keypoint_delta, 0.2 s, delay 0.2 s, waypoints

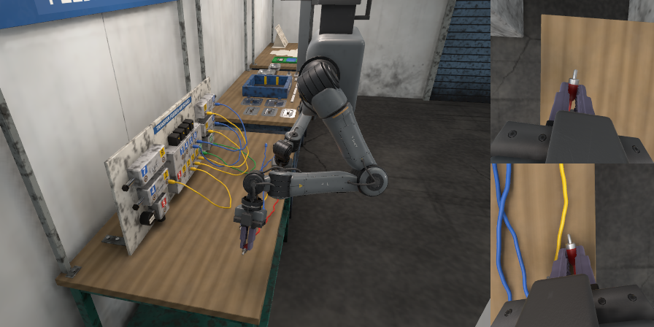R 160 855 1363, 3 93 38, 100 0 -8, 14. L -9 754 791, -14 92 -37, -94 0 35, 14. Base. Camera 871, -1 49 87, 100 2 0

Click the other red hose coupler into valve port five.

R497476499514500498485500501 L498484502513500494488500504 B501500500
